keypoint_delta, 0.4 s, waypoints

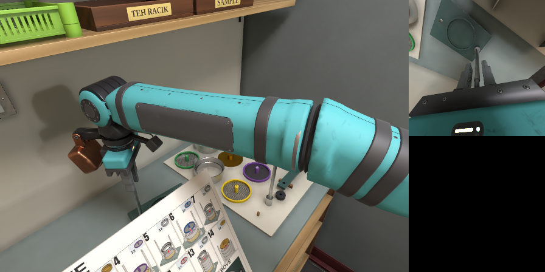R -195 420 425, 0 100 1, -2 1 -100, 23. Base. Camera 1407, -2 56 83, 100 3 0

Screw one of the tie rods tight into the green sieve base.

R501500501462499479536499518 B500500500
